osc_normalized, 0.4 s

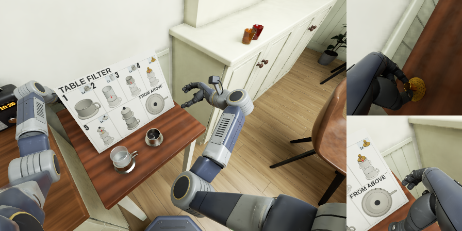R 585 -53 157, 11 79 -60, 99 -14 0, 78, tips 15 0 124, 24 93 125, 6 93 125, -10 40 66, -21 39 60. L 642 496 35, 0 0 -100, -99 -10 0, 4, tips 15 -33 124, 16 -60 125, 7 -44 69, -10 -40 61, -21 -40 55. Base. Camera 110 1 632, 62 -1 -78, -1 -100 0

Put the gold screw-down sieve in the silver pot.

[0.000, 0.000, 0.000, 0.000, 0.000, 0.000, -0.62, 0.000, 0.000, 0.000, 0.000, 0.000, 0.000, 0.000, 0.000, 0.000, 0.000, 0.000, 0.000, 0.000, 0.000, 0.000, 0.008, 0.013, 0.075, 0.000, 0.000, 0.000, 1.00, -0.006, 0.007, 0.006, -0.006, -0.006, 0.006, 0.000, -0.001, -0.017, 0.000, -0.001, -0.011, 0.001, -0.005, -0.008, 0.000, 0.000, 0.000]
